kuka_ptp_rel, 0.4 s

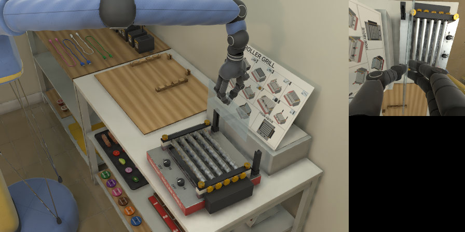R joints 114 52 -135 58 -78 26 -86, 823 -761 1199, -5 2 -100, -100 4 5, 0, tips 0 -10 176, 15 10 178, -15 9 178. Torso joints 907. Base. Camera -21 -1772 2160, 39 67 -63, 86 -51 0

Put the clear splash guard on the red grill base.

PTP_REL {A1 -1.53, A2 -0.55, A3 -1.28, A4 -5.89, A5 -0.07, A6 2.15, A7 -5.03}
